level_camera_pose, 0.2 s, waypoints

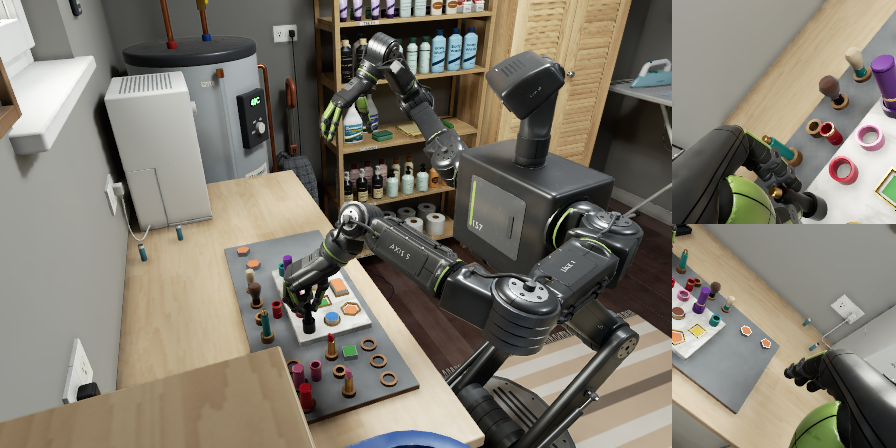R 24 380 1153, 0 100 1, -91 0 -42, 96, tips 15 -12 123, 21 106 124, 4 106 125, -13 107 122, -28 104 102. L -76 583 704, -1 100 -1, 100 2 2, 6, tips 15 -34 124, 24 -55 126, 6 -56 125, -10 -42 56, -22 -42 51. Camera 674, -2 49 87, 100 3 0
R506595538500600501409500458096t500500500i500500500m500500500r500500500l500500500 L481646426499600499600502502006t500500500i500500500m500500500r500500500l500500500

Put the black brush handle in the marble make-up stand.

R506595538500600501409500459096 L481648426499600499600502502000t500496499i499503499m500502499
